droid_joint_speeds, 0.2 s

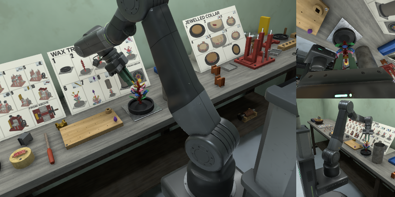R joints -21 35 76 -13 95 -24, 505 50 139, -32 -38 -87, 73 -68 2, 17. Torso joints 336. Base. Camera -280 338 584, 76 -35 -54, -47 -88 -10

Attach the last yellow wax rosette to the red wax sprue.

[0.00, 0.00, 0.02, 0.00, -0.02, 0.01, 1.00, 0.000, 0.000, 0.000, 0.00]
